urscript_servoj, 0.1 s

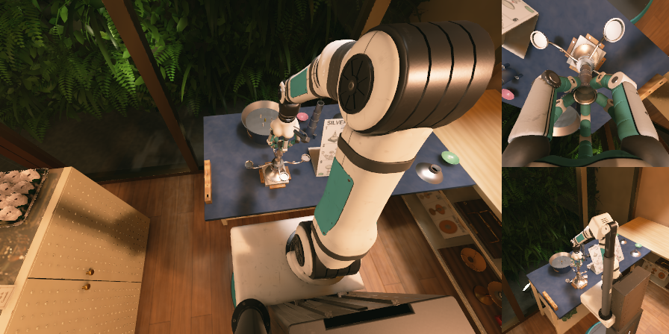R joints 2 11 123 0 46 -69, 489 -18 266, 0 -1 -100, 39 92 0, 33, tips 0 -26 145, 24 -7 145, 14 20 145, -14 20 145, -24 -7 145. Torso joints 745. Base. Camera 11 177 896, 52 -8 -85, -14 -99 0
servoj([0.0409, 0.1947, 2.1410, -0.0074, 0.7989, -1.2109])
rq_move(201)
set_thumb([0.000, -0.026, 0.145])
set_index([0.024, -0.007, 0.145])
set_middle([0.014, 0.020, 0.145])
set_ring([-0.014, 0.020, 0.145])
set_little([-0.024, -0.007, 0.145])
set_torso([0.745])
set_base([0.000, 0.000, 0.0000])

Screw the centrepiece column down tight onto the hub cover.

servoj([0.0433, 0.1913, 2.1424, 0.0006, 0.8024, -0.7565])
rq_move(225)
set_thumb([0.000, -0.014, 0.140])
set_index([0.008, -0.003, 0.137])
set_middle([0.005, 0.006, 0.137])
set_ring([-0.005, 0.008, 0.137])
set_little([-0.008, -0.003, 0.137])
set_base([0.000, 0.000, -0.0001])
